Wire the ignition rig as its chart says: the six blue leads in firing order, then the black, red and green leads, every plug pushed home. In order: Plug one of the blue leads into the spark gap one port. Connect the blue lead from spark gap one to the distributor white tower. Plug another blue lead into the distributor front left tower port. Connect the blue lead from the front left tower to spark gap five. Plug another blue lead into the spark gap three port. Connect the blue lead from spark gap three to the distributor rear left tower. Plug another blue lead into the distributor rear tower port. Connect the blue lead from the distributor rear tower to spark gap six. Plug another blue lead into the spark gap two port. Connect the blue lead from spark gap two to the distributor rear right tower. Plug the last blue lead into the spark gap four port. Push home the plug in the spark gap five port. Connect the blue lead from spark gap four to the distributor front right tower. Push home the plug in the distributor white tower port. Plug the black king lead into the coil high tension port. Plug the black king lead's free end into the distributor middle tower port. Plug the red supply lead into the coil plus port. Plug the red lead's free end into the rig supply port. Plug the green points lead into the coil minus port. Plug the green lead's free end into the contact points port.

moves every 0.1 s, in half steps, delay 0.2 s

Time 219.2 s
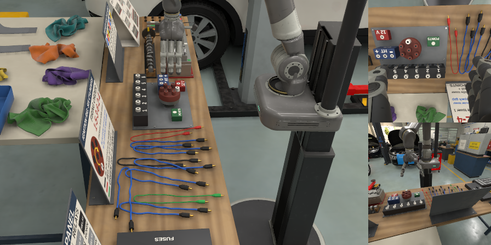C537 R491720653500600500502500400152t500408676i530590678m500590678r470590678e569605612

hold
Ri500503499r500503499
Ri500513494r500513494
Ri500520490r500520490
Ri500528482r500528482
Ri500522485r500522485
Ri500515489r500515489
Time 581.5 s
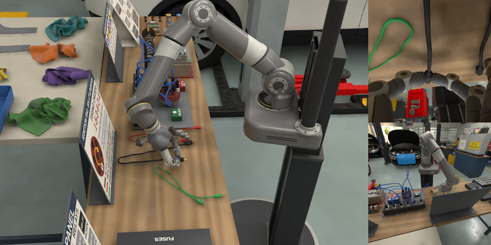C537 R502785572552585505508490599009t500481658i530605671m500513660r470603672e516657618

R501474502501500502500i500495502r500496502
R505456502500498504500
R514438507499494512500
R525424513496492520500e579420515
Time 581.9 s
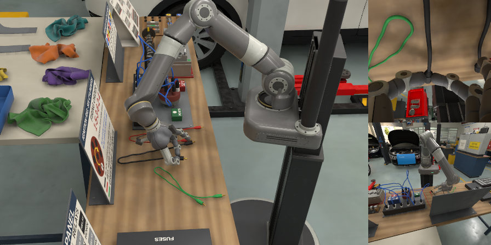C537 R502782573552585505508490599009t500481658i530597675m500513661r470597675e518655618

R535418519495490522500e599412519
R536420527495490522500t500509495i500499501m500486492
R534428533496492520500t500511494m500483490
R533438540497492517500t500512493m500481488
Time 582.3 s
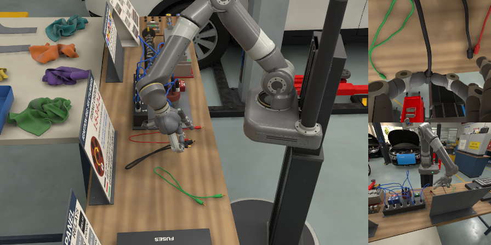C537 R506767575540592505503493600008t500481658i530596676m500513661r470595676e534638621

R530444548496492515500t500514492m500479487
R527448549496492515500i500500499m500478486r500501499
R527452549498494514500t500515491i500501499r500502499
R527454549499494512500i500502499m500477485
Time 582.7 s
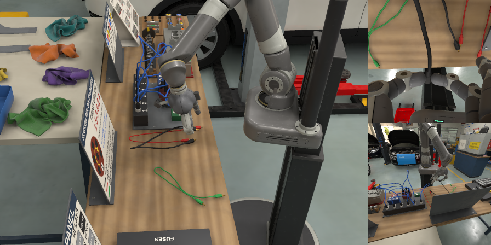C537 R513753584525597504497497600008t500481658i530595676m500512660r470595676e562623620

R525456555497494512500t500516490m500476484r500502499
R523460571498492514500
R522464589498492514500i500499500r500499500e593506447
R515478601498492514500i500498501e561506470
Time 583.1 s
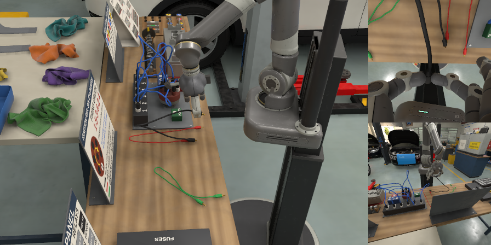C537 R518743595514599502493499600008t500481659i530597675m500512661r470596676e589618607

R506492607498492514500t500517490m500474483
R503498610499492513500r500499501
R502502611499492513500t500517489
R500506612500494515500i500499500
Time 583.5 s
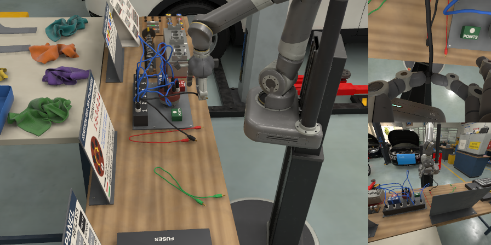C537 R521738616502600499486501599008t500481659i530596676m500512661r470595676e604619599

R497510611499494518500
R494512610498496521500
R494516610498498521500
R494516604499498518500
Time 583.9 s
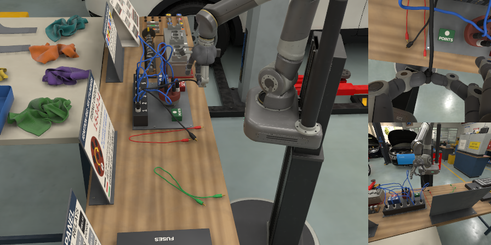C537 R521739640490599497481501598008t500481659i530594676m500512661r470595676e602618602

R493514591499498518500
R495510562499498513500
R497508537501500508500
R498504516
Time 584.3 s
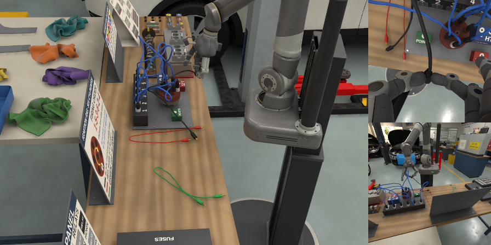C537 R519742662476597494479501598008t500481659i530594676m500512661r470595676e595617611

Rt500515491i500499500m500477485r500499500
Rt500512493i500497501m500482489r500496501
Rt500509495m500487492
Ri500499501r500499500
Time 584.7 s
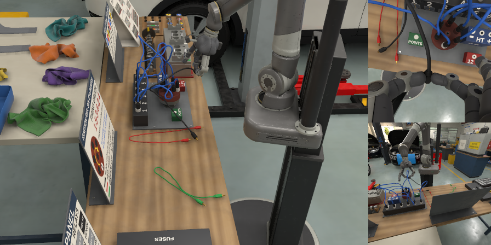C537 R519742667472596494478500598008t500481659i530594676m500512661r470595677e593617614

Ri500501500r500502500
Rr500503499
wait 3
R500494489499500498500
R498486472499500494500
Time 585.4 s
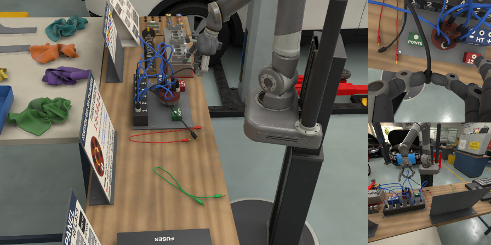C537 R519743667472596494478500598008t500481659i530593677m500512661r470594677e593617614

R499474448503500488500
R499464428504500485500t500510494i500502499m500486491
R499456415504500480500t500511493m500483489
R499454410504500479500t500513492m500481488r500501500
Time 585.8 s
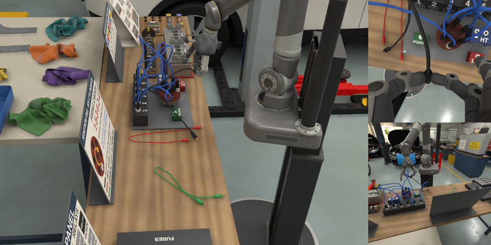C537 R519740661477597495479500598008t500481659i530593677m500512661r470594676e596617610

R496456408502498479500t500514491m500479486
R494458404503498481500t500516490m500477484
R495460401502496484500t500517489m500474482e514504478
R494460398501496487500e510504483
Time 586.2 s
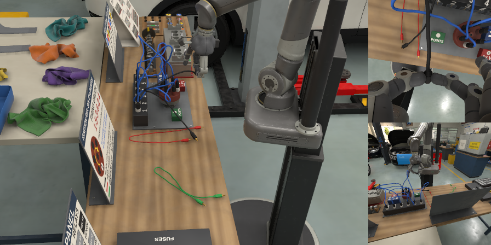C537 R519730642491600499478499598008t500481659i530594676m500512661r470595676e604619601

R493462396501496487500e506502493
R493464396501494487500e500502500
R493470396501494487500
R493478396500494489500
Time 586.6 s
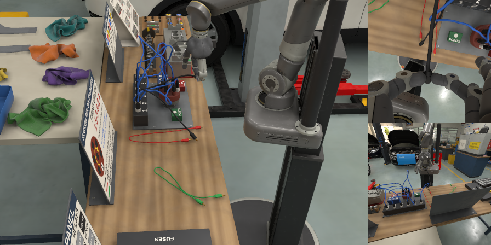C537 R518721620502600502476499597008t500481659i530595676m500512661r470595676e608619597

R495492397500492489500
R498506398500492491500
R496514403501492493500
R496514412499492494500
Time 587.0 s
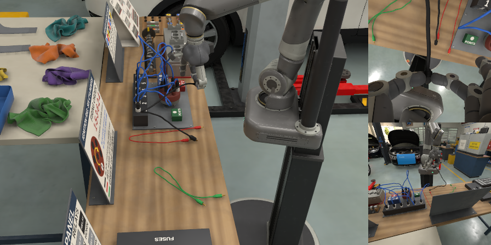C537 R517717597510599504471499596008t500481659i530595676m500512661r470595676e605619599

R499512435498492495500
R500508461
R501504482t500516490i500499500m500476484r500499500
Rt500515491i500499501m500479486
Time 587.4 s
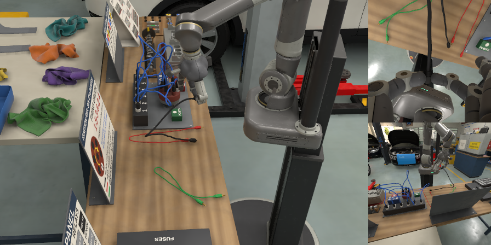C537 R517720579515599506466499594008t500481659i530595676m500512661r470595676e595618604

Rt500511493i500497502m500484490r500496501
Rt500509495i500498501m500487492r500498501
Ri500499500r500499500
Ri500501499r500501500
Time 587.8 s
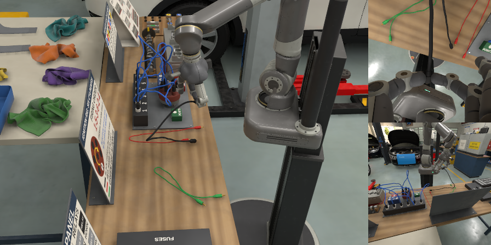C537 R517720577515599506465500594008t500481659i530594677m500512661r470593677e594618604

hold
hold
Ri500501500r500501499
hold
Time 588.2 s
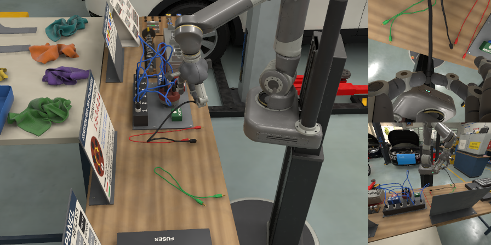C537 R517720577515599505465500594008t500481659i530593677m500512661r470593677e594618604

hold
hold
hold
hold
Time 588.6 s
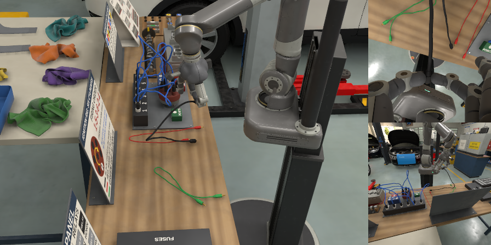C537 R517720577515599505465500594008t500481659i530594676m500512661r470594676e594618604

R498514501501500497500
R499536503
R498566505503500497500
R500588509502500495500t500510494m500486491
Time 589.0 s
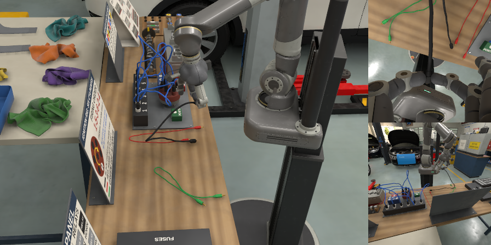C537 R517722577516599506465500594008t500481659i530594677m500512661r470594676e592618605

R499602512502500495500t500511493m500483489
R500608515500498496500t500513492m500481488
R507602525t500514491m500479486
R511594539500496500500t500516490m500477484e441518531
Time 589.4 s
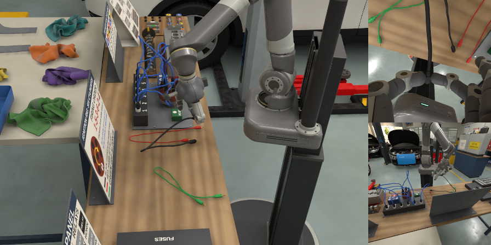C537 R517743579521597508465500594008t500481659i530594677m500512661r470594676e577619612

R514586551499496503500t500517489m500474482e454516529
R514578560500496504500e470510522
R516558570499496507500e496502520
R517540578498498510500
